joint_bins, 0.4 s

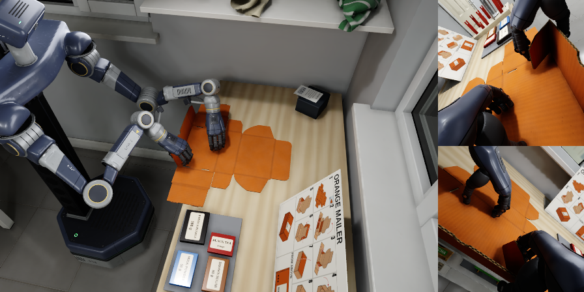R joints 12 60 -74 93 24 -92 68, 512 15 836, 2 0 -100, 100 0 2, 44, tips 15 17 124, 21 77 126, 4 76 126, -12 77 122, -28 78 109. L joints 6 55 -3 52 38 -94 -68, 618 136 817, 1 1 -100, -33 94 0, 62, tips 16 -8 125, 21 -85 125, 4 -84 125, -12 -86 122, -28 -88 110. Torso joints 487. Base. Camera 854 -753 1872, -15 63 -76, 98 21 -1

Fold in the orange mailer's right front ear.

118 129 130 125 129 122 133 26 130 148 123 127 116 126 128 126 127 128 125 128 128 126 128 128 128 128 128 128 128 128 161 128 128 128 128 128 128 128 128 128 128 128 128 128 128 128 128 128 128 128
